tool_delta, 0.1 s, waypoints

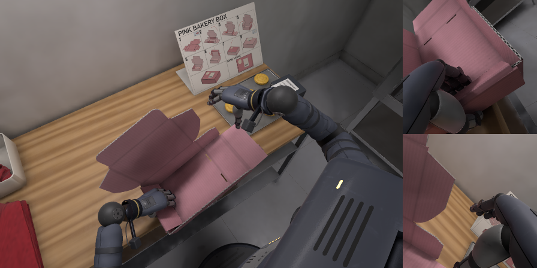R 70 635 481, -19 97 16, -73 -25 63, 96, tips 15 -12 123, 21 104 125, 4 106 126, -13 107 121, -28 104 102. L -131 903 255, 17 98 11, -83 20 -52, 32, tips 16 -25 123, 21 -73 125, 4 -71 124, -13 -74 121, -27 -74 109. Base. Camera 1728, 0 84 54, 100 0 0

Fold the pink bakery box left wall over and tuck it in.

R436492534509496517500t500501500i501501500m500499500r500500500l500500500 L500501502500501500485t501474492i500516496m500503499r500505499l500503500 B500500500
